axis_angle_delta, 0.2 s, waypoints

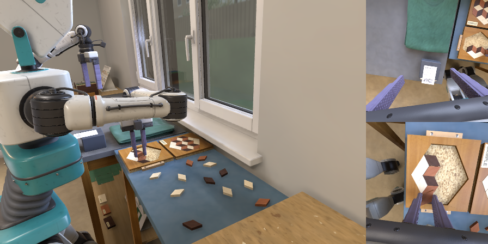R 391 -31 54, -1 0 -100, 93 -36 -1, 28. L 400 347 317, 0 0 -100, 0 -100 0, 128. Base. Camera -97 -848 505, 64 69 -33, 72 -69 -6

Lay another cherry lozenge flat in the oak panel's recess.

right position: 1.8 4.5 0.0; rotation: 0.05 -0.08 -1.00 8.0; gripper: 0.0
left position: 0.0 0.0 0.0; rotation: -0.97 0.16 0.16 0.1
base: 0.0 0.0 0.0
